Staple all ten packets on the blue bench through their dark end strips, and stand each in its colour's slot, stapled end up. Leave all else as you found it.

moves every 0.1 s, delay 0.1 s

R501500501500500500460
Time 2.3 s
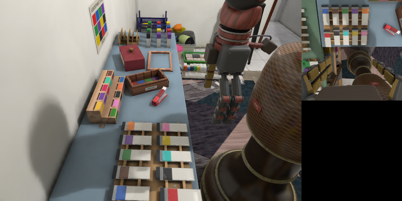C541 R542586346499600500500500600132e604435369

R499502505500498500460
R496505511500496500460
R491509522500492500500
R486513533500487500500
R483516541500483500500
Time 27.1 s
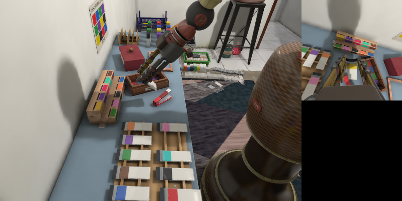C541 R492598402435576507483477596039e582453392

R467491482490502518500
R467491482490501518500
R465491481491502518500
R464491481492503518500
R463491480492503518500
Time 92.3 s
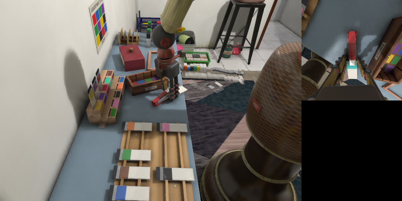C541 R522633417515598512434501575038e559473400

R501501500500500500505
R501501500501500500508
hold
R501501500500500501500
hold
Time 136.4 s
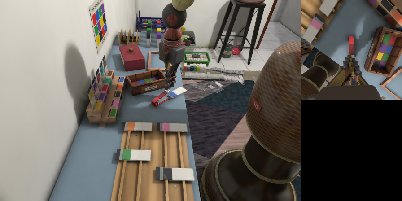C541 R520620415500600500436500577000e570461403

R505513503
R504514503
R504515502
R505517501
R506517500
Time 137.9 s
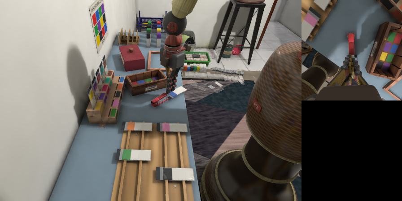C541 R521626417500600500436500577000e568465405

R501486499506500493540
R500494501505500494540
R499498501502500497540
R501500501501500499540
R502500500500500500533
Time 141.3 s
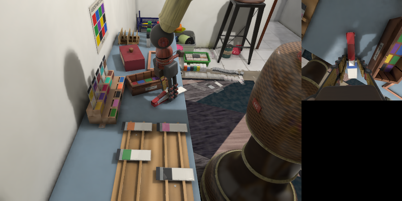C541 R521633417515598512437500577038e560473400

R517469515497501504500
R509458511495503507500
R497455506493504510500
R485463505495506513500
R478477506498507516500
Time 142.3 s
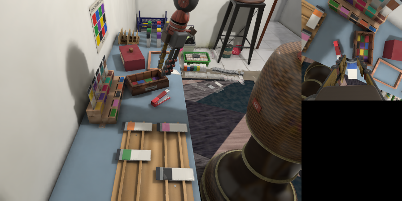C541 R513606427475597508455481588037e582451405

R477493506501510517500
R477493505500509518500
R477493505499509518500
R478493505499509518500
R479494505498509518500
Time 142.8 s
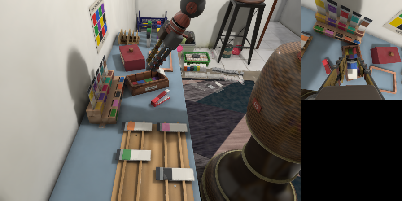C541 R500602430449584516480470593037e583452404

R479495506496507518500
R480496506494504518500
R481496506492501518500
R481496506491500518500
R481496506490499518500
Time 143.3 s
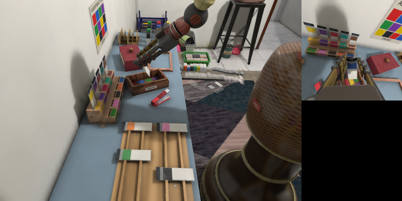C541 R488598434426565516499475597037e580459408

R481497505490498518500
R479496506490498518500
R479497506490498517500
R476501506491498517500
R474507505493498515500
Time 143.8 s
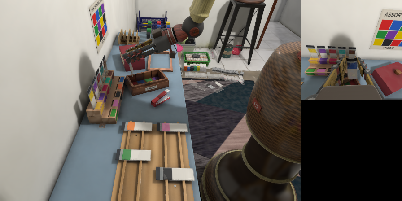C541 R477596437409541505502493600037e574471418

R478513503496499510500
R485514500
R493510498
hold
hold
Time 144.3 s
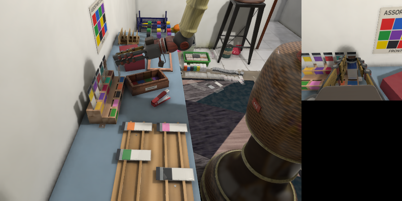C541 R467601439404527501501500600037e567485422

hold
R498503499
R496504499
Re488501503
hold
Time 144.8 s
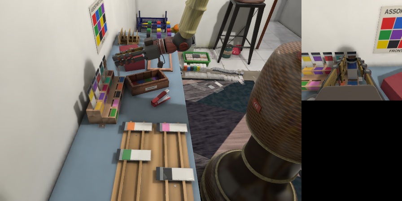C541 R466602439404527501501499600037e566486422

Re493499503
hold
hold
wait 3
R501500498
hold
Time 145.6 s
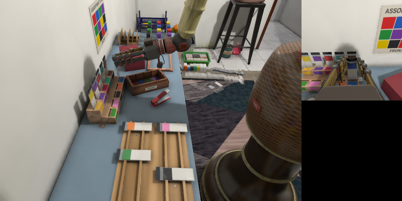C541 R466602439404527501501500600037e565486423

hold
hold
R501502499
R501503499
R501504499
R500504500
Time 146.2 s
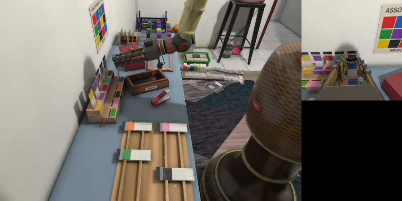C541 R466602439404527501501500600037e564486423

R501504499
R501504499
R501507499
R501510499
R501512499
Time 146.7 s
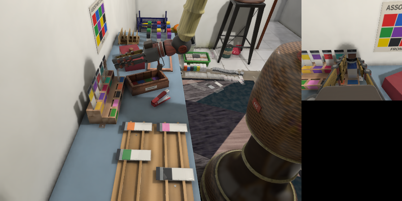C541 R466605439404527501501499600037e563488423

R501512499
R501510500
R502508499
R501504499
hold
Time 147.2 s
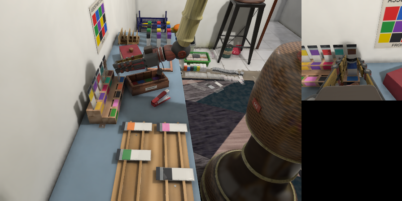C541 R466611439404527501501500600037e562493424

hold
hold
R501500499500500500507
hold
hold
hold
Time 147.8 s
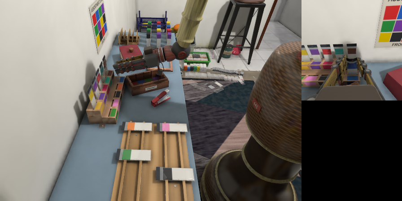C541 R466611439404527501501500600040e562494424

hold
hold
hold
hold
hold
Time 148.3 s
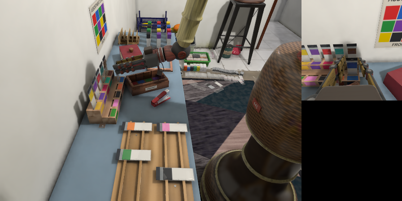C541 R466611439404527501501500600044e562494424

R509497499
R516494497500500499500
R520493489501502494500
R519496479501504488503
R512500470502505484500
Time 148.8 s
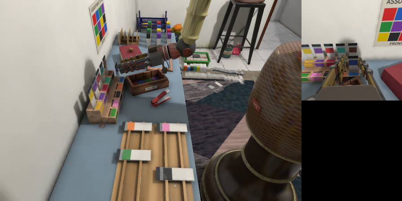C541 R472609436406533503503499600044e564488423

R506503467502505482500
R503505466502504480500
R503505467501503480500
R503504467500501480500
R504504466499500480500
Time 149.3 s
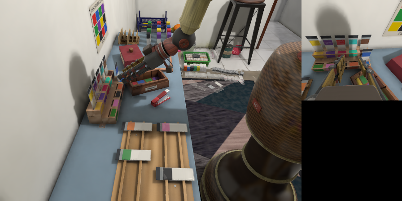C541 R474610419422562511509494599047e565472405

R503504466498499480500
R503505466497498481500
R502505468496497481500
R502506468496498480500
R501505469496499480500
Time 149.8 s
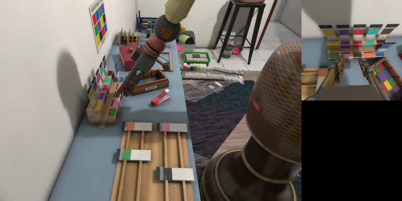C541 R475613401448586505504496600047e565465393

R502506467497499481500
R501506467498499481500
R502506467498500480500
R502506468498500480500
R502508468499500481500
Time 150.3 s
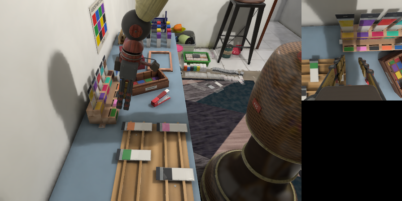C541 R476616383482598501503500600047e558468384

R501510469500500481500
R501512471500501482500
R501516481499501488500
R502518492499500494500
R502512499
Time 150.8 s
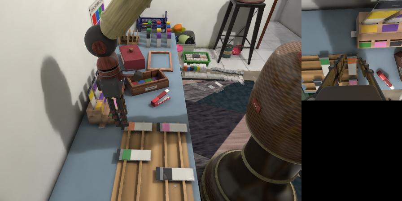C541 R476622369511599500504500600047e547483376

hold
R501500501
hold
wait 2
R501500502
R501500503
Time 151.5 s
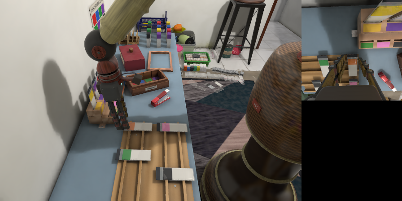C541 R476624369512599500503500600047e546486376

hold
hold
hold
R501505501
R501509501
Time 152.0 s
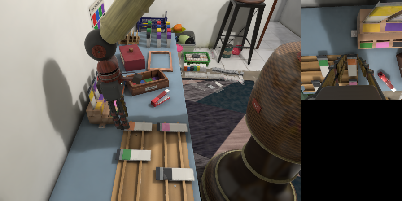C541 R476624369512599500503500600047e546486376

R501513501
R501513501
R502511501
R501508501
hold
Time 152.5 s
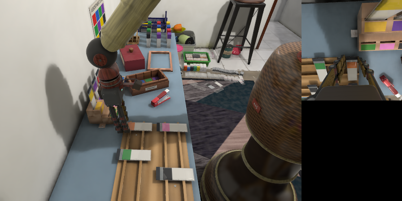C541 R476630369512599500503500600047e544490376

hold
hold
R501501501500500500492
hold
hold
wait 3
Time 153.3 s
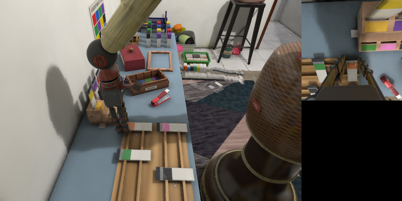C541 R476631369512599500503500600041e544490376

R501501501500500500497
hold
hold
R502493501
R504485503500499500496
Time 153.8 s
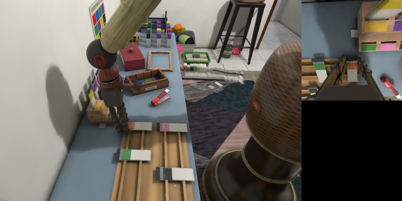C541 R476631369512599499503500600040e544491376

R512479513500495501509
R524480524500491501500
R532486533499489501500
R536492536499487500500
R537496538500486500500
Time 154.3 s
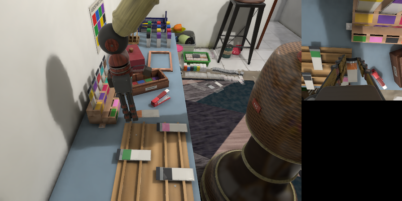C541 R484622378511599500492500600040e550478381

R537496538500486500500
R537495538500486500500
R537495538500486501500
R537496538500486501500
R537496538500486500500
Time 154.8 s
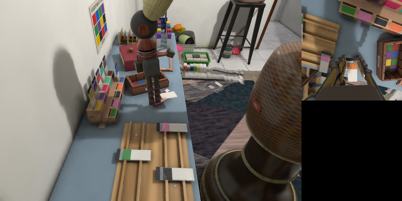C541 R504619398509600502467501594040e560466391

R537495537500486500500
R537496537500486500500
R536499536500486501500
R532505533500487501500
R520519521500491500500
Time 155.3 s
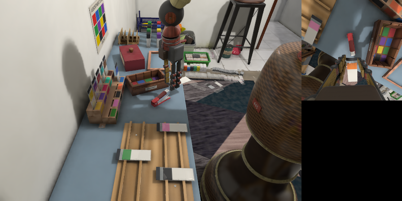C541 R523617418506600503443501582040e570458403

R507531508501495499500
R499532499
R497523496501500500500
R498510497
R501502499
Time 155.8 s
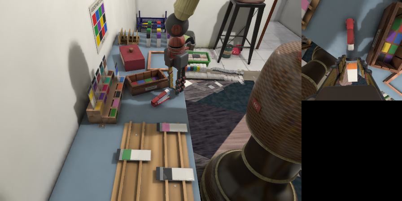C541 R528630423506600504436501577040e566466408

hold
hold
hold
hold
R500501499
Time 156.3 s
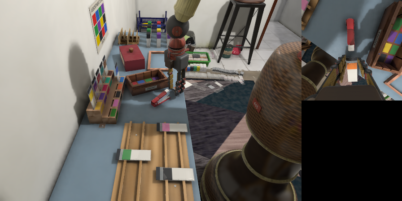C541 R528630423506600504436500577040e566467407

R500501498
hold
hold
Re496497502
R501500500
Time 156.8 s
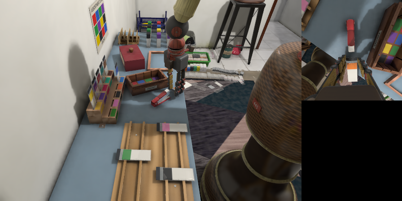C541 R527630422506600504436500577040e566467407

R499501498
R496502495
R491502492
R487503489
R487504489
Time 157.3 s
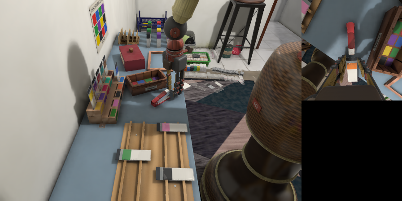C541 R525631420506600504436500577040e564468406

R491505491
R494504495500500501507
hold
hold
hold
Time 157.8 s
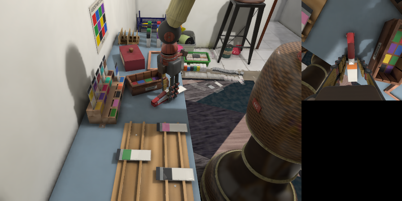C541 R520632417505600505436500577040e561470403

R501501500
hold
hold
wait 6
R502500500
hold
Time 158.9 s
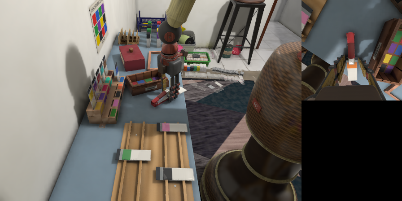C541 R521632417505600505436500577047e561470403

hold
hold
R499490499499500501500
R498479498497500503462
R497472498497500504500
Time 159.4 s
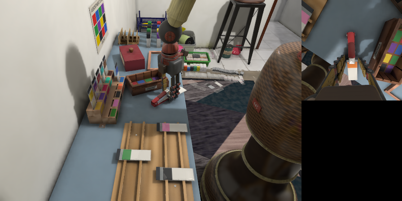C541 R521631416505600504436500577047e562469403

R499473497497500503500
R499483498498500502500
hold
hold
R499501500500500500472
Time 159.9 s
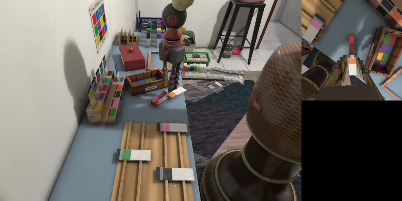C541 R520620415500600500436500577028e568460403

hold
hold
R502500500
R502501500
R502505501
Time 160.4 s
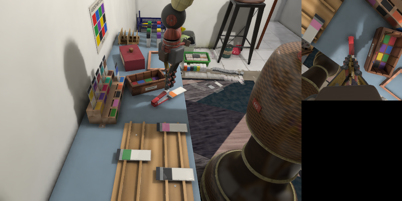C541 R519620416500600500436500577000e568460403

R503510503
R504513503
R505514503
R506516501
R506518500
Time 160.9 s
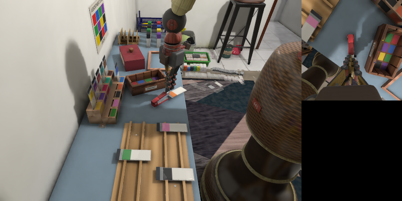C541 R521625417500600500436500577000e567463405

R506518500
R507521499
R507520499
R507518499
hold
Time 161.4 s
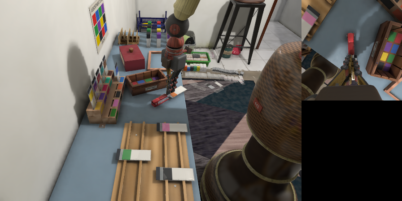C541 R522628417497600499436499577000e565466406

hold
R504507499
R500497499
R498487497
R497481496501500499538
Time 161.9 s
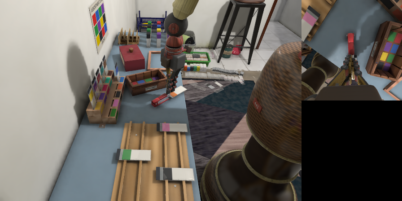C541 R521627417500600500436500577000e566465405

R499480497503500496500
R501485500506500492540
R501494501505500493540
R499499501503500497540
R501501500501500500540
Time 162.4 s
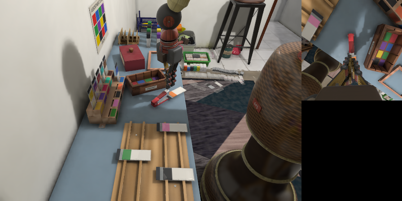C541 R520619416508600506436500577002e567461401

R501500500500500501538
hold
hold
hold
hold
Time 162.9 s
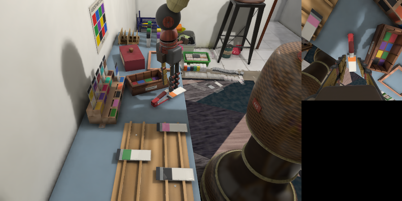C541 R520619416508599507436500577040e567461401

hold
hold
hold
hold
hold
